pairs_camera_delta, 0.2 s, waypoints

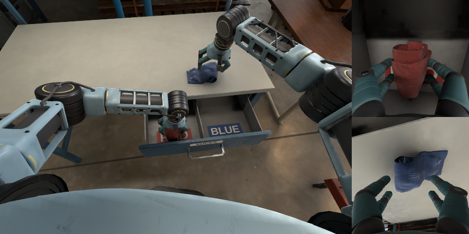R 149 -220 651, -5 20 98, -100 -9 -3, 79, tips 19 -48 131, 19 48 131, -19 48 131, -19 -48 131. L -16 50 689, -9 41 91, 99 -6 13, 67, tips 18 42 131, 19 -42 132, -19 -42 131, -19 42 131. Base. Head 7 60. Camera 1345, 0 -50 -87

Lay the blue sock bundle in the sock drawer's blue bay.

R: position x=+1 y=+17 z=+28 rotation rx=-0.1 ry=-1.7 rz=+1.0 grip=-1 thumb thumb_x=+0 thumb_y=+2 thumb_z=+0 index index_x=+0 index_y=-2 index_z=+0 middle middle_x=+0 middle_y=-3 middle_z=+0 ring ring_x=+0 ring_y=+2 ring_z=+0 | L: position x=+0 y=-6 z=-10 rotation rx=-0.1 ry=+0.4 rz=-0.2 grip=+16 thumb thumb_x=+0 thumb_y=+7 thumb_z=+0 index index_x=+0 index_y=-7 index_z=+0 middle middle_x=+0 middle_y=-7 middle_z=+0 ring ring_x=+0 ring_y=+8 ring_z=+0 | base forward=+0 left=+0 turn_left=+0.0
